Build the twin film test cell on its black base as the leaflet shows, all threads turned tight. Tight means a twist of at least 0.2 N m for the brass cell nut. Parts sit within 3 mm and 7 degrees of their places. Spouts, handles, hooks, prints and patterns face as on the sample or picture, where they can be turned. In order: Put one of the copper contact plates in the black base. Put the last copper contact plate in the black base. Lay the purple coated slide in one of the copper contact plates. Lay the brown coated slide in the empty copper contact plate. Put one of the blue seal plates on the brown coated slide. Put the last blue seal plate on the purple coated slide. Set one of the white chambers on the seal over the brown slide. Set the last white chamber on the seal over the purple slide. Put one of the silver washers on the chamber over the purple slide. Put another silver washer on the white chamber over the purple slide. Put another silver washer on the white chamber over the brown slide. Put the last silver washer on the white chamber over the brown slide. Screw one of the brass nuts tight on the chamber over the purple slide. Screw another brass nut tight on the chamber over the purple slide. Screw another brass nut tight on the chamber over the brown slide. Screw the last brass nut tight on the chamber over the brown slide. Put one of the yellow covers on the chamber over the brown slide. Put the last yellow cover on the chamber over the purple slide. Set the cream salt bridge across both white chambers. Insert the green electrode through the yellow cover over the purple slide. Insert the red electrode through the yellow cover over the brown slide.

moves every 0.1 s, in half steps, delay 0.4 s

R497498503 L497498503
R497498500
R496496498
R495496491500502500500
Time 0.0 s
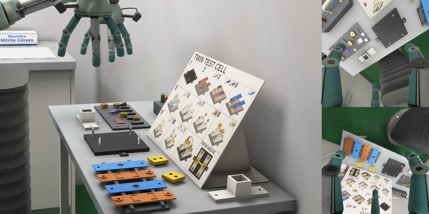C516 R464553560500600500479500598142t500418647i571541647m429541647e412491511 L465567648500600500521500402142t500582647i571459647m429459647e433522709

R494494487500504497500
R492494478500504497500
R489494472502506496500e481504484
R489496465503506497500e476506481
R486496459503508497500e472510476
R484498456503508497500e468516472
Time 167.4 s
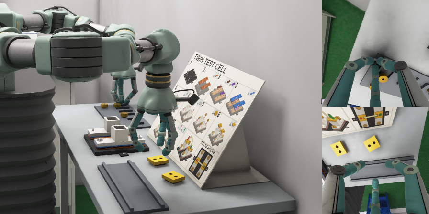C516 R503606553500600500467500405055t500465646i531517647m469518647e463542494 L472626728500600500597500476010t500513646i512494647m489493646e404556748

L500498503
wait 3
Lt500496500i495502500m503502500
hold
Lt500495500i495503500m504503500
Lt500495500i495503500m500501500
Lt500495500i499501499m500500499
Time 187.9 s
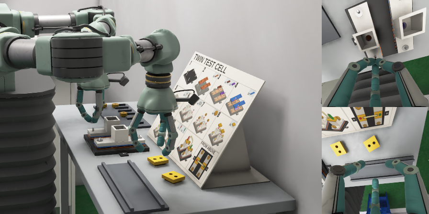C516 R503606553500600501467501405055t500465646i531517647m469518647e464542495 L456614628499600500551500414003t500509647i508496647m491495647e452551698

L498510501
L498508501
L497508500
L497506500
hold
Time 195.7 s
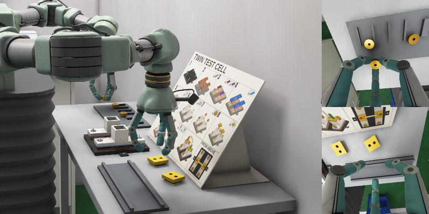C516 R503606553500600500467500405055t500465646i531517647m469518647e464542494 L458616707500600500569500427020t500517647i516491646m484491646e400549750

L541484378499456498500i489507495
L541484378499454498500
L544484379499454498500
L542486380500456500500
L542484380500456500500
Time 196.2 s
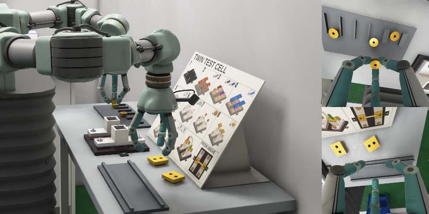C516 R503607553500600500467500405055t500465646i531517647m469518647e464542494 L468612679500600501589501455020t500517647i516491646m484491646e423549737

L542484380499456498500
L542484380499456498500
L541484381499456498500
L541486381500456500500
L538494387499458498500
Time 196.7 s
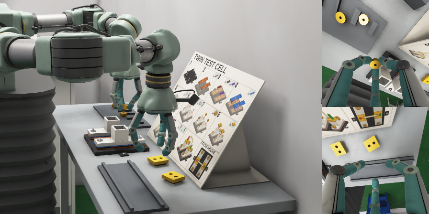C516 R503607553500600500467500405055t500465646i531517647m469518647e463542494 L480608648500600501600500494020t500517647i516491647m484491646e447551709

L534506398499462498500
L521522432499474498500t500490496i488508494m512507494
L510530465t500491496i489508494m511507494
L502524493
L498510501i489507494
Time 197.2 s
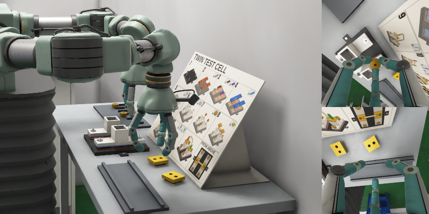C516 R503607553500600501467501405055t500465646i531517647m469518647e464542495 L490607620499600501596500528020t500517647i516491647m484491646e457552682

hold
hold
hold
L497500500
L497504503502498499500
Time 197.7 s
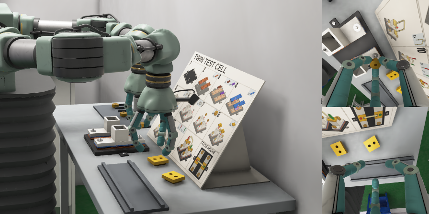C516 R503606553500600500467500405055t500465646i531517647m469518647e464542495 L491612616500600500594500533020t500517647i516491647m484491646e458555678

L497508503
L497510503
L497510503
L497510503
L497510503
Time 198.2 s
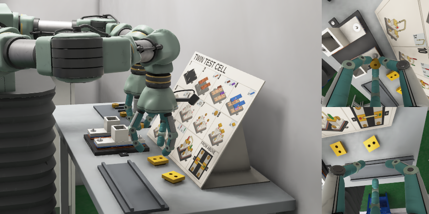C516 R503606553500600501467501405055t500465646i531517647m469518647e464542495 L491613616500600501594500533020t500517647i516491647m484491646e458555678

L497510503503502500500
L497510503
L497510503500500500500e500516494
L497510503e500518497
L497506503e500512497
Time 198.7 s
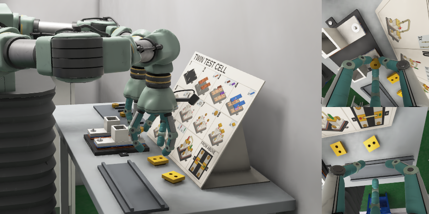C516 R503606553500600501467501405055t500465646i531517647m469518647e464542495 L491616616500600501594499533020t500517647i516491647m484491646e458558678

Le500508494
hold
hold
hold
Li489506495m510506495
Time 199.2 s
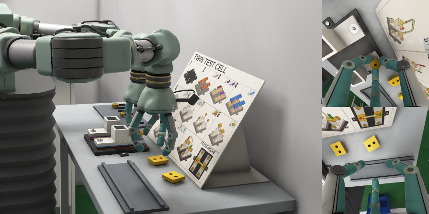C516 R503606553500600501467500405055t500465646i531517647m469518647e464542495 L491618616500600502594500533020t500517647i516491647m484491646e458560678

Lt500496498i495503498m505503498
Lt500501500i501500500m499500500
Lt500502500i501499500m499499500
Lt500503500i502499500m498499500
Lt500504500i503498500m497498500
hold
Lt500503500m498499500
L496498501
hold
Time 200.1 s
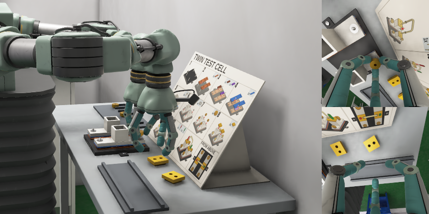C516 R503606553500600501467501405055t500465646i531517647m469518647e464542495 L491618616500600502594500533024t500519647i518490647m482490646e457560678

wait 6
L497484503
L496470501497500500500t500495500i495503500m503502500
L496468501t500488500i489506500m510506500
L497476500499492498500
L498488501500452500500t500496498i494503497m505503498
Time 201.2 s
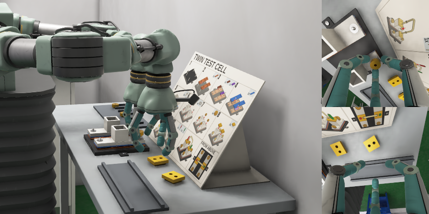C516 R503606553500600501467501405055t500465646i531517647m469518647e464542495 L491618616500600502594500533031t500523647i520488647m480488646e457560678

L497494500500404500500t500488494i484509490m516509491
L496498501500374500500t500497499i495503498m504502498
L497498500500364500500t500490497i489507495m511506495
L496498501500362500500t500491496i489507494m511506494
L497498503500362500500t500497499i496502498m504502499e498540486
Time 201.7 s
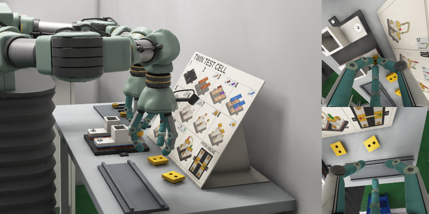C516 R503606553500600501467501405055t500465646i531517647m469518647e464542495 L491614616500600500591499542010t500513646i511494647m488493646e457558678

L497498503500362500500t500503502i504497503m497498503
L498498501500370500500
L498496501500410500500m498498502
hold
Li501500500
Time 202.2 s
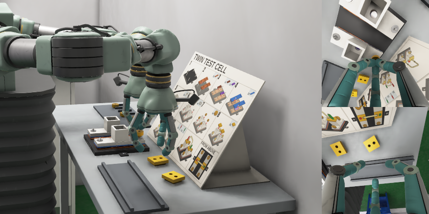C516 R503606553500600501467501405055t500465646i531517647m469518647e464542495 L491614616500600500507500600000t500508645i505497644m493497644e457565677

hold
hold
L497508500
L497516500502508499500
L496516501502546499500e502476509
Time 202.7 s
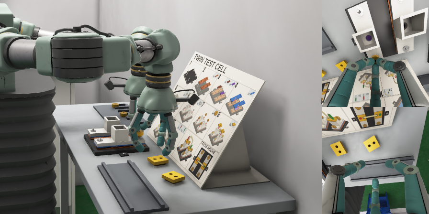C516 R503606553500600501467501405055t500465646i531517647m469518647e464542495 L491614616499600500448500585005t500511647i509495647m491495647e456570676

L497510503500590500500e508442512
L497510503498618501500
L498510504498628501500t500501501i502500501
L497510503500630500500m499498501
L498510501500630500500t500502501
L498510501500630500500
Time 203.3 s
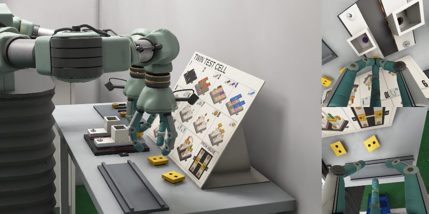C516 R503606553500600501467501405055t500465646i531517647m469518647e464542495 L491615616500600501472499596004t500510646i508495646m491496646e457565677

L498510501500632500500i502500501m499497501
L498510501500632500500t500503501i503499501
L498510501500632500500m498497502e500484497
L498510501500630500500t500503502i503499502e500490497
L497508503500630500500m497497502
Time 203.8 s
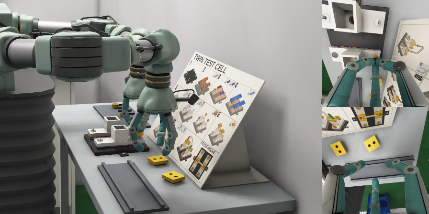C516 R503606553500600500467501405055t500465646i531517647m469518647e464542495 L491615616500600500567500574004t500510646i509495646m491496646e458556678

L497510503500630500500t500504502
L497510503500632500500t500504502
L496510501500632500500i503500502m496496502
L497510500500632500500t500505502
L497510500501632502500
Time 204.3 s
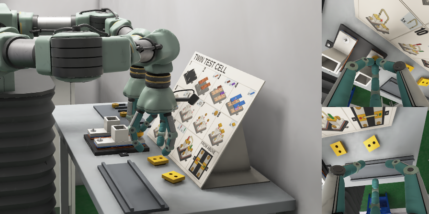C516 R503606553500600501467501405055t500465646i531517647m469518647e464542495 L491615616501600500598499480004t500510646i509494646m492495646e458550678

L497510500501632502500
L496510501500630500500i504500503m496496503
L496510501498630501500t500505503e500500497
L496510501498630501500i505501503e502502493
L496510501501632502500e501500492
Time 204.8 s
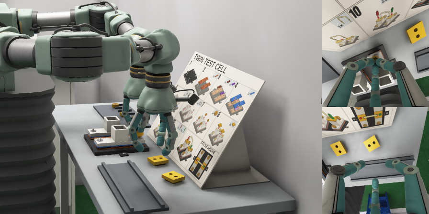C516 R503606553500600500467500405055t500465646i531517647m469518647e464542495 L491615616501600500532500405005t500510646i508494646m491495646e457544677

L496512501500632500500t500505502i506501502
L496512501500632500500m497497502
L496512501500630500500i507500502
L496512501501624502500
L496512501501584502500m497497502
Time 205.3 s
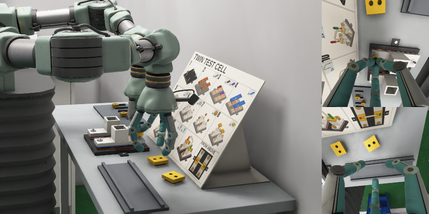C516 R503606553500600501467501405055t500465646i531517647m469518647e464542495 L491615616500600500427500432005t500511647i508494647m490494647e457540676

L496512501500542500500t500504502
L494512502500512500500
Li505498502
hold
L496510501
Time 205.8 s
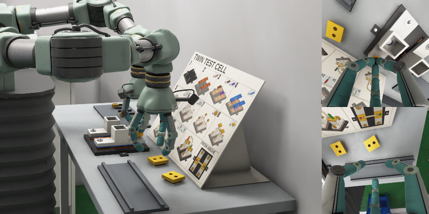C516 R503606553500600501467501405055t500465646i531517647m469518647e464542495 L491615616500600500400500509006t500512647i510496647m490494647e457537675

L496502501
L497494503500492500500m497498502
L497492503500452500500t500501500i505498501
L497492503500404500500t500497498i503498501
L496494501500374500500i498500499m500501499
L496496501500364500500t500497499i496501499m502502499
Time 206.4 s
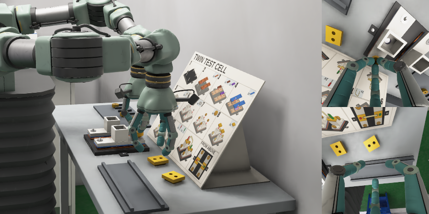C516 R503606553500600501467501405055t500465646i531517647m469518647e464542495 L491615616500600500401500514009t500514648i510495647m490494647e457537675

L496498501499362498500m502502499e504524505
L497498503499362498500i497501499m502501499
L497498503499362498500
L497496503500362500500
L496498501500362500500
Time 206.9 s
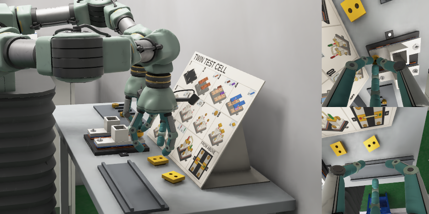C516 R503606553500600501467501405055t500465646i531517647m469518647e464542495 L491614616500600500422500437009t500511647i512494647m489493648e457538676

L497496500500362500500
L497498500500362500500
L496498501500360500500e503528500
L497498503500360500500
L497498503500362500500
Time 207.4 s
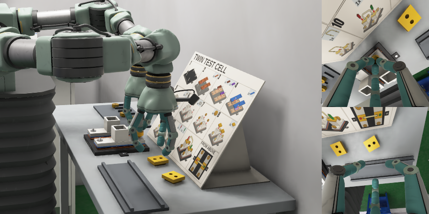C516 R503606553500600501467501405055t500465646i531517647m469518647e464542495 L491614616500600500522500402006t500511647i510495647m490494647e457542677

L497498500500362500500
L497498500502362499500
L497498500500362500500e503534495
L496496501500362500500
L496498501500362500500
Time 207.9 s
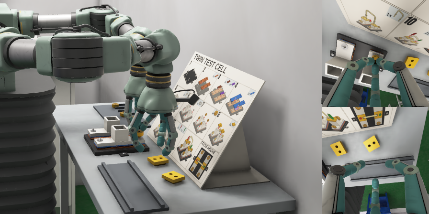C516 R503606553500600501467501405055t500465646i531517647m469518647e464542495 L491614616500600500597500477006t500511647i510495647m490494647e457547678

L497498503500362500500
L497498500500362500500
L497498500500362500500
L497498500500362500500
L498500501500370500500e499536490
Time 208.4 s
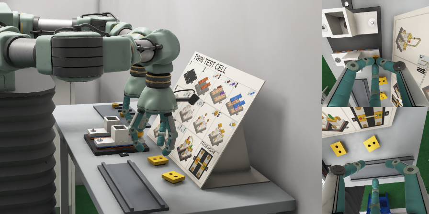C516 R503606553500600501467501405055t500465646i531517647m469518647e464542495 L491614616500600500564500577006t500511647i510495647m490494647e458554679

L498506501500410500500
L497514503500466500500
L496510501500538500500
L496510501500596500500
L497510503500630500500t500501500
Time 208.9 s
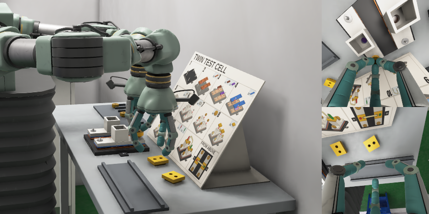C516 R503607553500600501467501405055t500465646i531517647m469518647e464542495 L491614616499600500463500593006t500511647i510495647m490494647e457561678

L498508501500640500500
L498508501500640500500e502478499
L497508503500640500500t500502501i502499501m499498501e502478499
L497508503500642500500e500480500
L497508503500642500500e502480499
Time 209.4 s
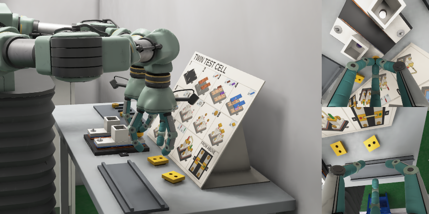C516 R503606553500600501467501405055t500465646i531517647m469518647e464542495 L491615616500600500511500599004t500510646i509495646m491496646e457559678

L497508503500642500500t500503502m498497502
L497508503500642500500i503500502
L497508503500642500500m497497502
L498508501500642500500t500504502
L498508501500642500500m497496502
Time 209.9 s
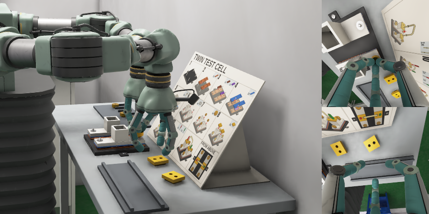C516 R503606553500600501467501405055t500465646i531517647m469518647e464542495 L491615616500600500594500534003t500510646i508494646m492496646e458553678

L498508501500642500500i504500502
L498510501500642500500t500505502m496496502
L498510501500642500500e499492496
L498510501500642500500i505501502e499494496
L497510500500640500500e499496496
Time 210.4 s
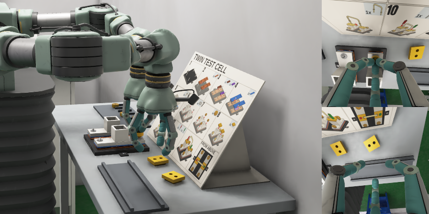C516 R503606553500600500467501405055t500465646i531517647m469518647e464542495 L491615616500600500572500431004t500510646i508494646m491495646e457546678

L497510500500640500500
L497510500500642500500t500505503m496497503
L497510500501642502500i506502503
L496510501501642502500t500506503
L496510501500642500500i506501502
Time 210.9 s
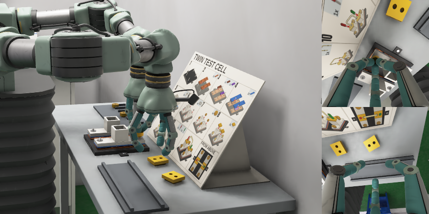C516 R503606553500600501467501405055t500465646i531517647m469518647e464542495 L491615616501600500470500405005t500510646i508493646m491494646e457542677

L496510501498634501500
L496510501498592501500
L494510502501546502500
Li504499502m497496502
hold
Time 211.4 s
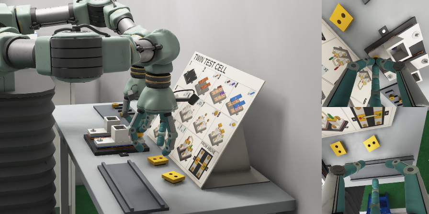C516 R503606553500600501467501405055t500465646i531517647m469518647e464542495 L491615616500600500401500484006t500511647i509496647m490495647e457538675

Li504498502
hold
L494500502i503498502
L496492501500494500500t500505502i503498502
L497492503500452500500t500501500
L497492503500404500500t500497498i501498500m499499500e501514507
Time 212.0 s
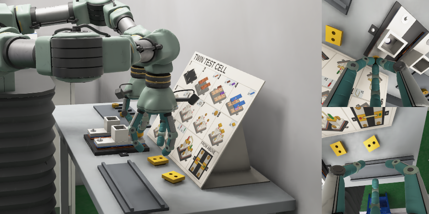C516 R503606553500600501467501405055t500465646i531517647m469518647e464542495 L491615616500600500401500514006t500511647i511496647m490495647e457536675

L497496503500374500500t500496498i498500499m502502499e502520506
L497496503499364498500i497501498m503503498
L497498503500362500500
L496496501500362500500t500499500
L497498500500362500500
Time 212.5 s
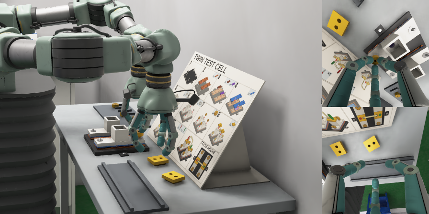C516 R503606553500600501467501405055t500465646i531517647m469518647e464542495 L491614616499600500406500466012t500513647i512493648m488492648e457538676

L498498501499362498500i499500500
L497498503500362500500
L497498503500362500500
L497498503500362500500e503522500
L496496501500360500500
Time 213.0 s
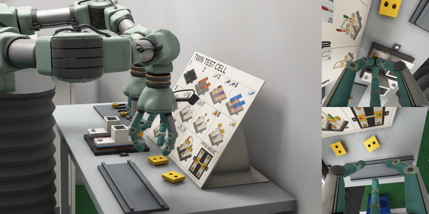C516 R503606553500600501467501405055t500465646i531517647m469518647e464542495 L491614616500600500478500402007t500511647i510495647m490494647e457540676

L496498501500360500500
L497498500502362499500e502526499
L497498500502362499500
L497498500500362500500
L497496500500362500500
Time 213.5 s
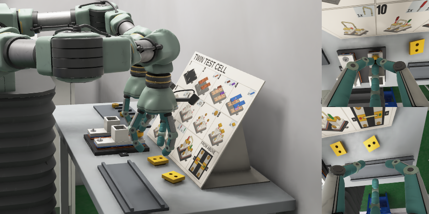C516 R503606553500600501467501405055t500465646i531517647m469518647e464542495 L491614616500600500578500437006t500511647i510495647m490494647e457544678

L496498501500362500500
L496498501500362500500e503534497
L496498501500362500500
L498498501500362500500
L498496501500362500500
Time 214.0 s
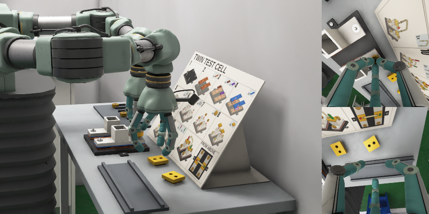C516 R503606553500600501467501405055t500465646i531517647m469518647e464542495 L491614616500600500591500542006t500511647i510495647m490494647e458549678

L497498500500362500500
L496500501500370500500e499536493
L496508501500410500500
L497514503500466500500
L498512501500538500500
